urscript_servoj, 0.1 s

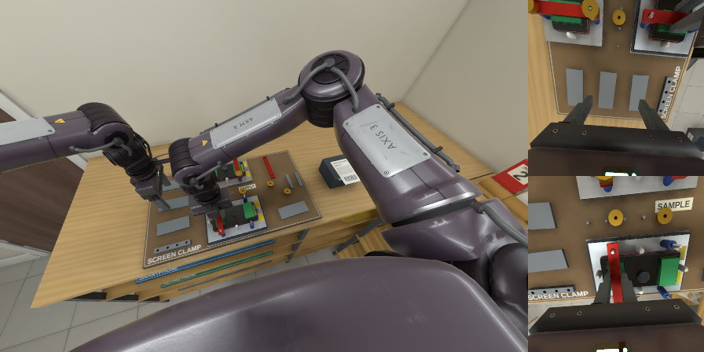R joints 101 -1 -114 94 -66 9 4, 400 61 75, 0 0 -100, 1 -100 0, 17. L joints 111 40 -122 100 -69 12 58, 496 212 119, 0 -1 -100, -100 0 0, 83. Torso joints 773. Base. Camera 127 -18 625, 57 -16 -81, -27 -96 0
servoj([1.7625, -0.0129, -1.9842, 1.6462, -1.1434, 0.1570, 0.0777]) # right
rq_move(215) # right
servoj([1.9290, 0.6998, -2.1311, 1.7392, -1.2010, 0.2125, 1.0080]) # left
rq_move(62) # left
set_torso([0.773])
set_base([0.000, 0.000, 0.0000])

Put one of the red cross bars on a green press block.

servoj([1.7596, -0.0195, -1.9842, 1.6419, -1.1436, 0.1558, 0.0799]) # right
rq_move(255) # right
servoj([1.9288, 0.7001, -2.1313, 1.7387, -1.2008, 0.2127, 1.0071]) # left
set_base([0.000, 0.000, -0.0003])
